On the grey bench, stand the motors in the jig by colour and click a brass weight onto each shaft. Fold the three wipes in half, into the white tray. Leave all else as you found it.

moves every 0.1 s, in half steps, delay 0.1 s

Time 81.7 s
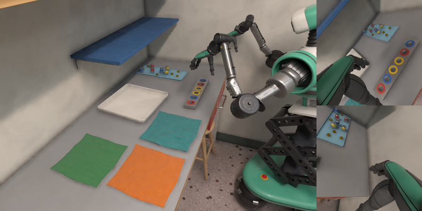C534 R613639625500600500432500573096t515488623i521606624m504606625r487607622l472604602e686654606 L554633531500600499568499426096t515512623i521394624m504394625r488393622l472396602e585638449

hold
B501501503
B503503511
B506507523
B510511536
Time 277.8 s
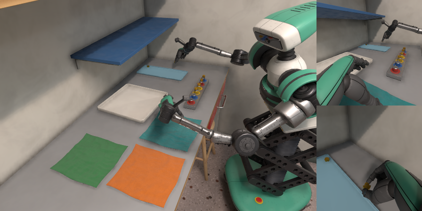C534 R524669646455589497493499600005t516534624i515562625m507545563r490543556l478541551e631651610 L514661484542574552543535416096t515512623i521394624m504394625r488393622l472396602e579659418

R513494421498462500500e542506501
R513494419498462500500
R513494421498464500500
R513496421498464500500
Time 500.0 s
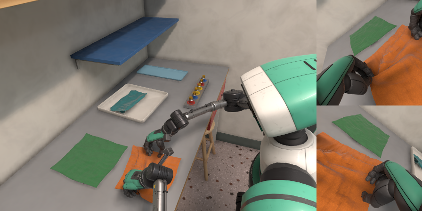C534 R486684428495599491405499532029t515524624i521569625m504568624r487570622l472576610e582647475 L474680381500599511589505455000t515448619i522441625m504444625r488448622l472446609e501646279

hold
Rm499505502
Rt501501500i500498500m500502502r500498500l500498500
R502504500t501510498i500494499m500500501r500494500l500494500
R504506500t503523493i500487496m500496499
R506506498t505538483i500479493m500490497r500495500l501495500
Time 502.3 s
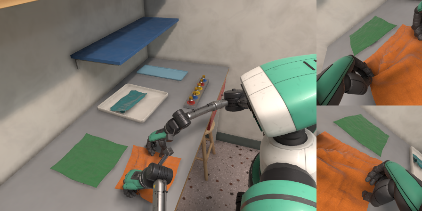C534 R489682427495599491405499532024t515527624i521567625m504567625r488568622l473569609e583647476 L473680381500599511589505455000t515448619i522441625m504444625r488448622l472446609e500646279

R502492500t500498500i500502500m500502500r500502500l500502500
Rt500493500i500507500m500506500r500506500l500507500
Rt501498500i500502500m500502500r500502500l500502500
Rt501493500i500507500m500507500r500507500l500507500
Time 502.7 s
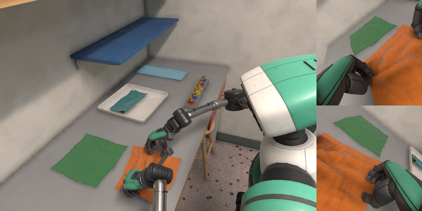C534 R489681427496599491405499532035t515522624i521572625m504572625r487572622l472575609e583646476 L473680381500599511589505455000t515448619i522441625m504444625r488448622l472446609e500646279

R502500500t500498500i500502500m500502500r500502500l500502500
Rt500493500i500507500m500507500r500507500l500507500
R504500498t500498500i500502500m500502500r500502500l500501500
R502498498498500498500t500493500i500507500m500507500r500507500l500506500
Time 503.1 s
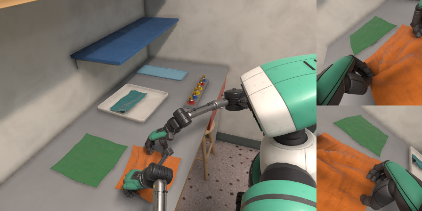C534 R489681427496599491405499532046t515517624i521578625m504578625r487578622l472580609e584646476 L473680381500599511589505455000t515448619i522441625m504444625r488448622l472446609e500646279

R502498498t500494500l500505500
R500498500500500500500t500495500
R502500500
hold
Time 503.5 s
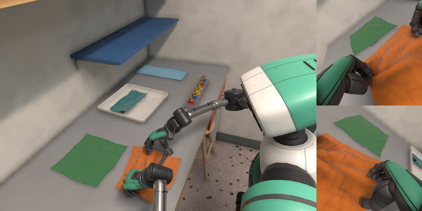C534 R489681427496599490405499532056t515511624i521582625m504582625r487583622l472585609e584646476 L473680381500599511589505455000t515448619i522441625m504444625r488448622l472446609e500646279

Rt500498500i500502500m500502500r500502500l500502500
Rt500497500i500503500m500503500r500503500
R502502498t500498500i500502500m500502500r500502500e498494504
R502504498t500495500i500504500m500505500r500505500l501503500
R502506500i500504500m500504500
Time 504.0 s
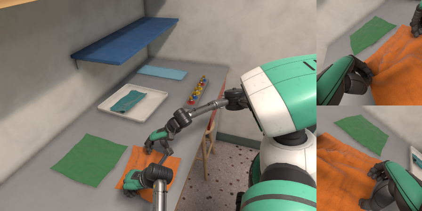C534 R490682427496599491405499532062t515508624i521585625m504585625r487586622l472588609e584646477 L473681381501599511589505455000t515448619i522441625m504444625r488448622l472446609e500646279

R500508500i500503500l500502500
R502510500l500501500
R502510500
R500510500
